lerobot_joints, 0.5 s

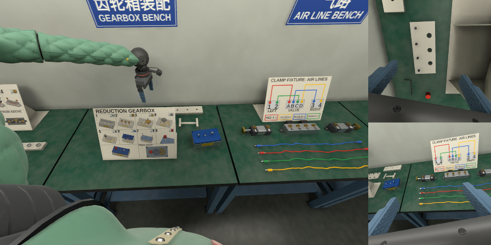R joints -13 47 68 135 -81 92 -9, 420 -582 1373, 77 40 -50, 46 -89 1, 110. L joints 108 61 -123 105 -86 71 -45, 742 414 1078, 0 0 -100, -100 -6 0, 106. Torso joints 828. Base. Head 16 47. Camera 135 21 1586, 65 19 -73, 28 -96 0
{"right_j1.pos": -13.3, "right_j2.pos": 47.4, "right_j3.pos": 68.4, "right_j4.pos": 134.8, "right_j5.pos": -80.9, "right_j6.pos": 92.0, "right_j7.pos": -9.5, "right_grip.pos": 100, "left_j1.pos": 108.3, "left_j2.pos": 60.6, "left_j3.pos": -123.4, "left_j4.pos": 105.0, "left_j5.pos": -85.6, "left_j6.pos": 70.6, "left_j7.pos": -45.1, "left_grip.pos": 96, "t1.pos": 827.6, "forward.pos": 0.0, "left.pos": 0.0, "turn_left.pos": 0.0, "pan.pos": 16.0, "tilt.pos": 47.0}

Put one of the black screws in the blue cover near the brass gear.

{"right_j1.pos": -13.4, "right_j2.pos": 47.3, "right_j3.pos": 68.3, "right_j4.pos": 134.8, "right_j5.pos": -81.0, "right_j6.pos": 92.0, "right_j7.pos": -9.6, "right_grip.pos": 100, "left_j1.pos": 100.3, "left_j2.pos": 65.1, "left_j3.pos": -122.0, "left_j4.pos": 97.8, "left_j5.pos": -88.9, "left_j6.pos": 66.3, "left_j7.pos": -13.8, "left_grip.pos": 96, "t1.pos": 829.1, "forward.pos": 0.0, "left.pos": 0.0, "turn_left.pos": 0.0, "pan.pos": 15.9, "tilt.pos": 47.0}
